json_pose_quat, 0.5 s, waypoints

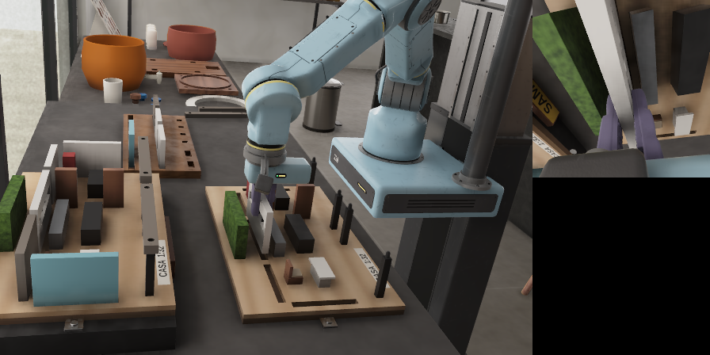R 499 403 85, 0 0 -100, -100 0 0, 10. Base. Camera 719 1223 508, -24 -89 -40, -97 22 11
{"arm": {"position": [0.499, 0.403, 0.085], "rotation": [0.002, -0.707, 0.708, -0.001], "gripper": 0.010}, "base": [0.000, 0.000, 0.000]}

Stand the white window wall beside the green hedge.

{"arm": {"position": [0.498, 0.401, 0.077], "rotation": [-0.004, -0.707, 0.707, 0.000], "gripper": 0.008}}
